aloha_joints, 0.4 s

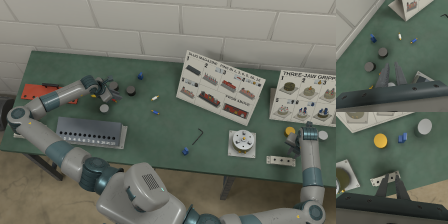R joints 63 52 -65 80 -106 90 30, 655 -453 76, 0 0 -100, -10 -99 0, 24. L joints 46 84 -60 114 -99 54 -1, 533 474 122, 36 -21 -91, -50 -86 0, 19. Torso joints 826. Base. Camera -92 -252 1846, 35 23 -91, 46 -89 -5
[0.803, 1.472, -1.040, 1.993, -1.727, 0.950, -0.013, 0.15, 1.102, 0.916, -1.135, 1.392, -1.854, 1.570, 0.517, 0.19, 0.826, 0.000, 0.000, 0.000]

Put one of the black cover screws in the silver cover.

[0.803, 1.472, -1.040, 1.993, -1.727, 0.950, -0.014, 0.15, 1.025, 0.936, -1.147, 1.428, -1.876, 1.496, 0.538, 0.19, 0.826, 0.000, 0.000, 0.000]
